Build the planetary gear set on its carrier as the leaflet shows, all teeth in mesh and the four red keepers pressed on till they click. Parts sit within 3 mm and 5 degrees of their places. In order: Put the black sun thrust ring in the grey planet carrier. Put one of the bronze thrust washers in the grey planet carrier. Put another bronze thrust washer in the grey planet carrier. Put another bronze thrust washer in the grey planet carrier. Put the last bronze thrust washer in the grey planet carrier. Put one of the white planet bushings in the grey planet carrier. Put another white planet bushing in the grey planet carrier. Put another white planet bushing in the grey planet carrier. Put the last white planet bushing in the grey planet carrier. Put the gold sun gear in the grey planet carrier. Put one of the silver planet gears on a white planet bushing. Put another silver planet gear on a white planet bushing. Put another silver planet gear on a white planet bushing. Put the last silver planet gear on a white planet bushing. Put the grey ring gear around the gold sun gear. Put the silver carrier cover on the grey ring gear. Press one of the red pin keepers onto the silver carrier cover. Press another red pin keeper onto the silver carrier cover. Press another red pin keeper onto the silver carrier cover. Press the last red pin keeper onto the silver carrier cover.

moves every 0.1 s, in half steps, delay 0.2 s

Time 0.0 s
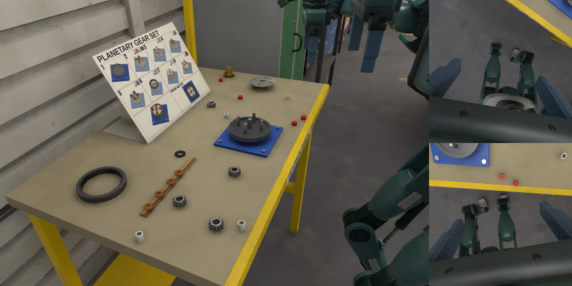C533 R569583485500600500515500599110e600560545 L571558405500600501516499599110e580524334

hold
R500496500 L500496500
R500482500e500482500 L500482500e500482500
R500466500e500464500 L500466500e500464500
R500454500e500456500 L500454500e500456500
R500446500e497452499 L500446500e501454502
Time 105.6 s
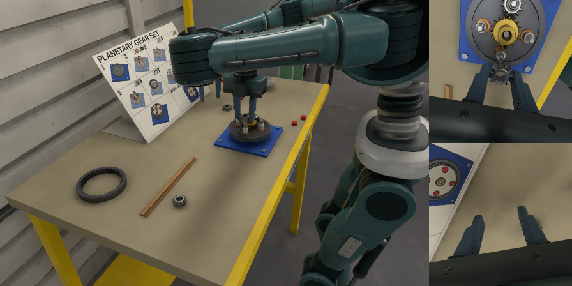C533 R495635527500600500594500533050e567565540 L521618462500600499590500456032e494550393

L501512502
hold
hold
hold
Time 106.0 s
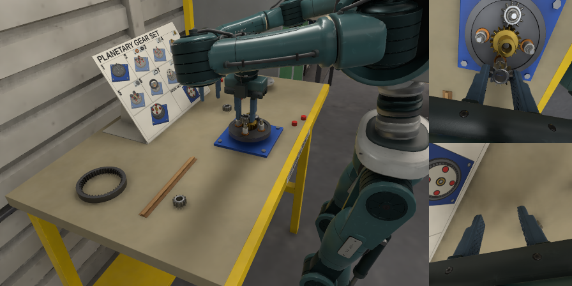C533 R495635527500600500594500533050e567565540 L521621463500600499590499456032e494551395

L500500500
L497504499
L497506499
L499508498
L500510500
L500512500
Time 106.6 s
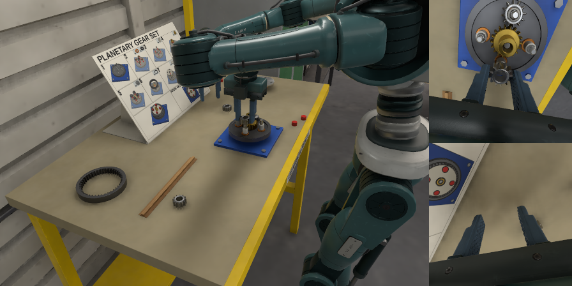C533 R495635527500600500594500533050e567565540 L521622463500600499590500456032e495552394

L500512500
L500510500
L500510500
L500510500
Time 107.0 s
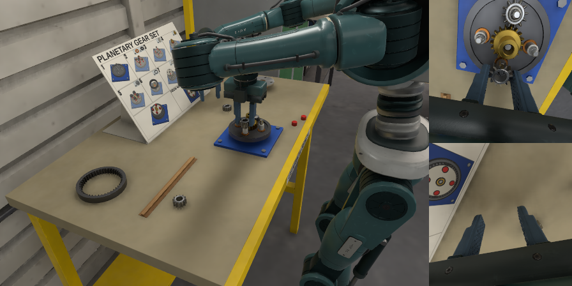C533 R495635527500600500594500533050e567565540 L521625463500600499590500456032e495553394

L500512500
L500512500
L500512500500498500500
L500510500
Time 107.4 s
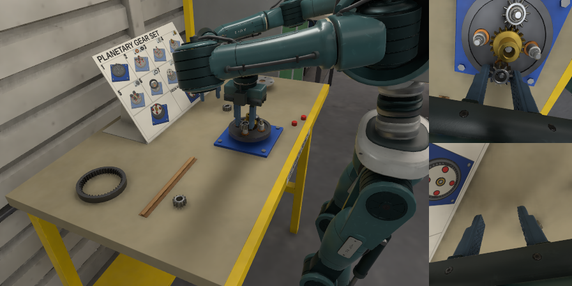C533 R495635527500600500594500533050e567565540 L521627463500600499590500456032e495555395

L500510500
L500510500
L500510500
L500508500
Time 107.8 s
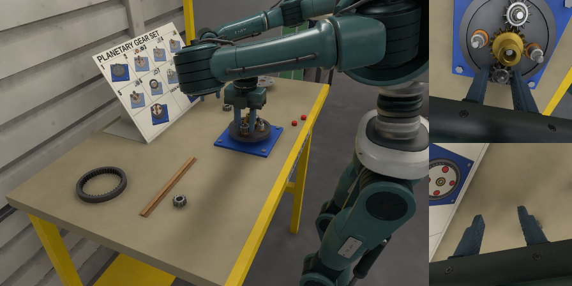C533 R495635527500600500594500533050e567565540 L521629463500600499590500457032e495556395

L500506500
hold
hold
L500500500
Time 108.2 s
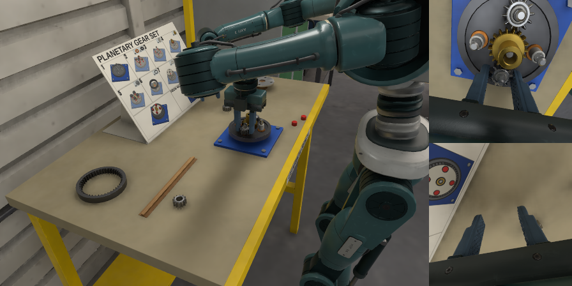C533 R495635527500600500594500533050e567565540 L521631463500600499590500457032e495557395

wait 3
L500500500500500500514
L500500500500500500507
hold
hold
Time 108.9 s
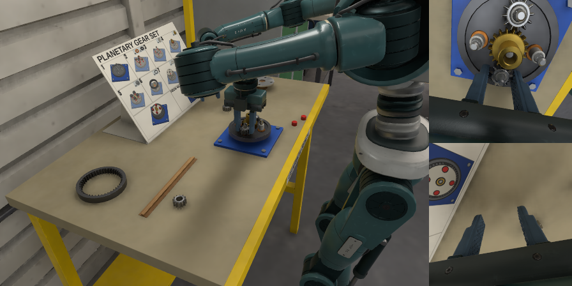C533 R495635527500600500594500533050e567565540 L521631463500600500590500457039e495557395

L500496500
L500484500
L498470496
L494454492501498502500
L487450482500492500500
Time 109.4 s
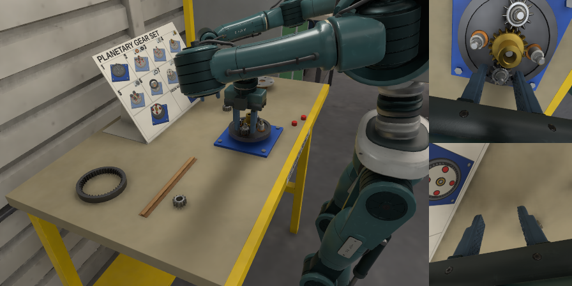C533 R495635527500600500594500533050e567565540 L521628463500600499590500457039e495555394

L477460467500480500500
L465478451500466500510
L451496433500454500500
L444512423500450500500
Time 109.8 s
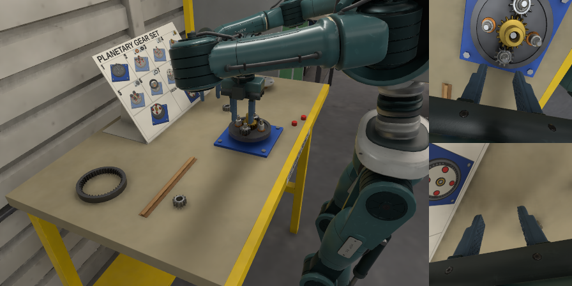C533 R495635527500600500594500533050e567565540 L517619457500600500594500467039e494550385

L441520415500448500500e514494406
L440522414500448500500
L438520414500446500500
L438522414500446500500
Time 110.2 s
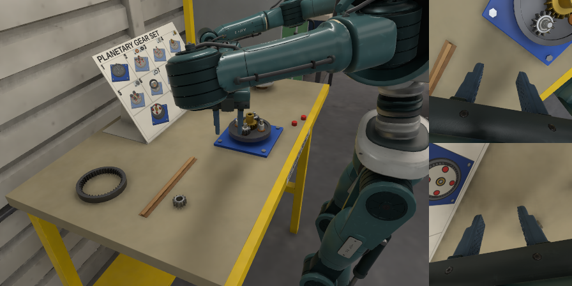C533 R495635527500600500594500533050e567565540 L505621440500600500600500504049e497550365

L438522414500448500500
L438522414500448500500
L440520414498448501500
L443520419498452501500
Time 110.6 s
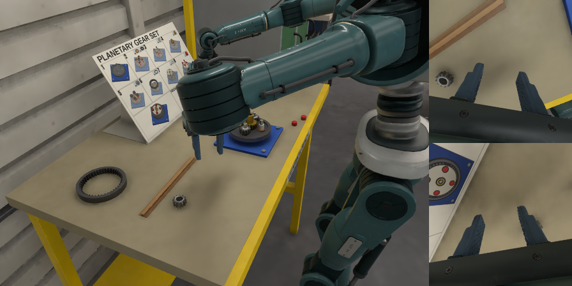C533 R495635527500600500594500533050e567565540 L491626421500600501590500543049e505550348

L450520429500458500500
L458520442500468500500e515492477
L472520460500480500500
L482516477
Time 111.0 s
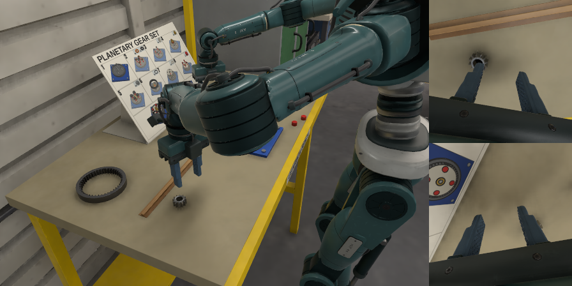C533 R495635527500600500594500533050e567565540 L480631404500600500570500571049e510550340

L493514490498498501500
L497508499
hold
hold
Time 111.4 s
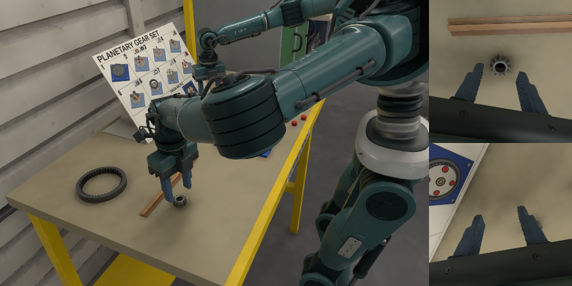C533 R495635527500600500594500533050e567565540 L476634400500600500565500576049e510550339

hold
L501510497500506500500
L501520497502512499500
L502524499500510500500
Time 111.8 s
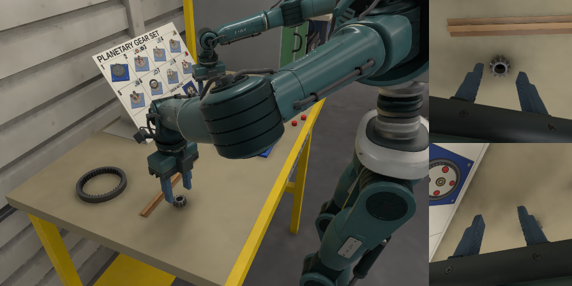C533 R495635527500600500594500533050e567565540 L476634400500600500566500575049e510550339

L500522500500504500500
L500518500
L500512500
L500506500
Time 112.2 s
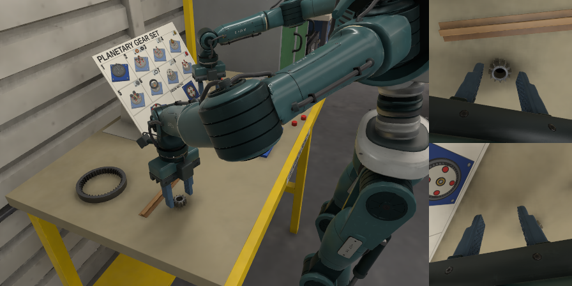C533 R495635527500600500594500533050e567565540 L476639399500600500570500572049e510552340

hold
hold
L500500500500500500473
hold
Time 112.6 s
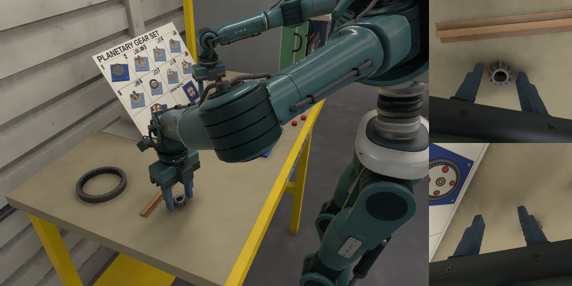C533 R495635527500600500594500533050e567565540 L476641400500600500570500572049e510552341

hold
hold
hold
hold
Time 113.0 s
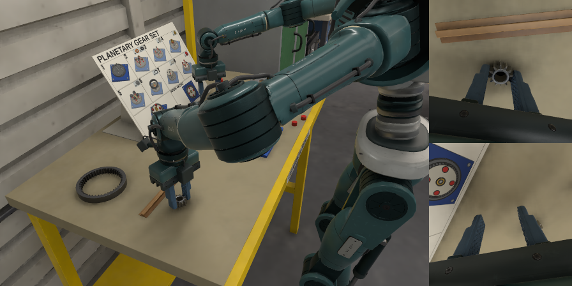C533 R495635527500600500594500533050e567565540 L476641400500600500570500572032e510552341

L500498500
L502490504
L506480513
L519474535
L532472560
L540472578500498500500
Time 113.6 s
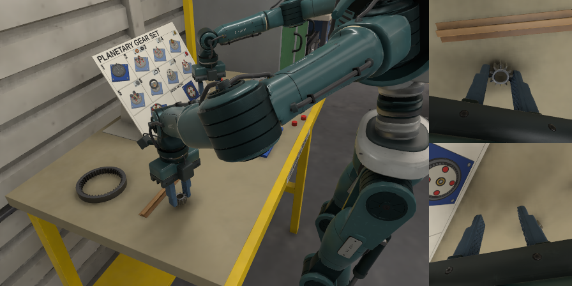C533 R495635527500600500594500533050e567565540 L478638402500600500570500572032e509552341

L545474587
L549476592500498500500e467504561
L548478590500498500500e466498568
L548478590
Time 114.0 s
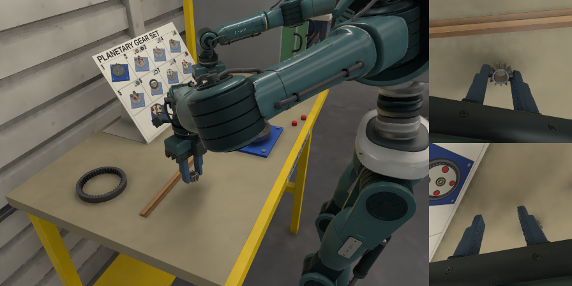C533 R495635527500600500594500533050e567565540 L487632419500600500569500572032e503553352

L548478590500498500500
L550478589
L549476592502498499500
L549476592
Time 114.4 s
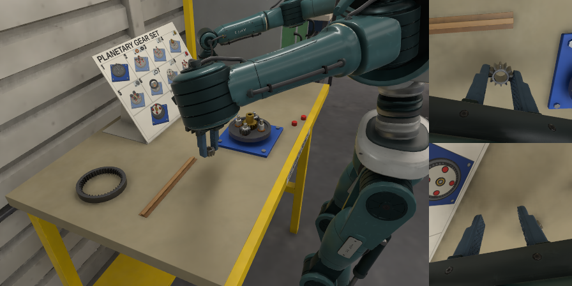C533 R495635527500600500594500533050e567565540 L497627439500600500568500574032e497554368

L548478590500498500500e490498594
L545480587500498500500
L543480584500498500500
L541484574
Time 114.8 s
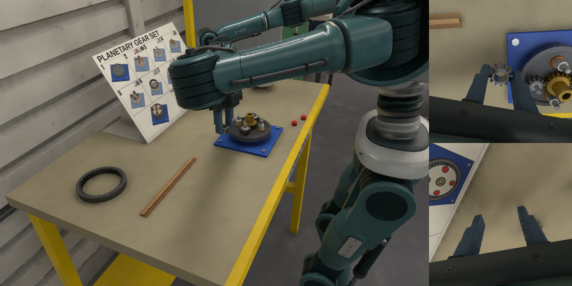C533 R495635527500600500594500533050e567565540 L508622458500600500567500574032e495554388

L533488559
L522498540502498499500
L514508524
L506510513
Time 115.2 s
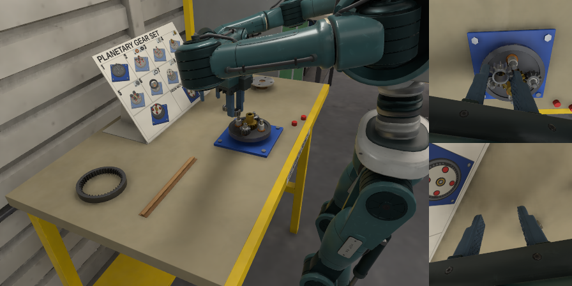C533 R495635527500600500594500533050e567565540 L516619473500600500566500575032e496555402

L501506502
L500504500
hold
L500500500
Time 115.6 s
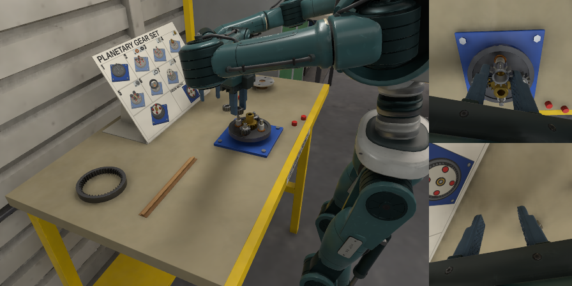C533 R495635527500600500594500533050e567565540 L517621476501600500566499576032e497556403

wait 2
L500502500
L500504500
L500508500
L500510500
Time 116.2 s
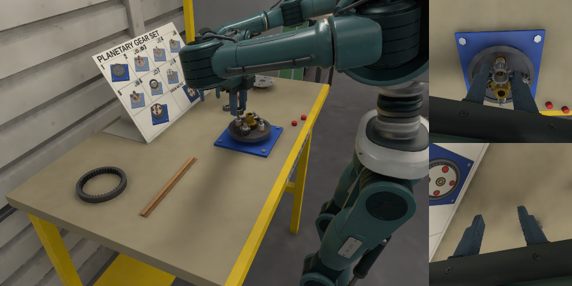C533 R495635527500600500594500533050e567565540 L517622476501600500566499576032e497556403

L500512500
L500512500
L500510500
L500510500
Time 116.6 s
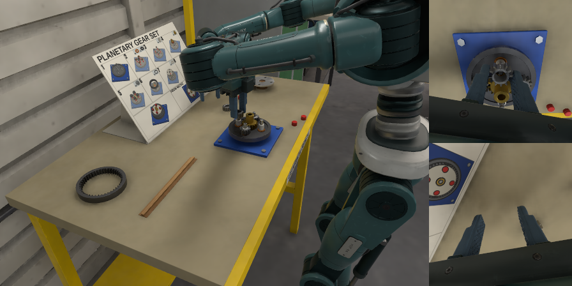C533 R495635527500600500594500533050e567565540 L517624476501600500566499576032e497558404

L500510500
L500510500e500496504
L500510500e500496504
L500510500e501502502
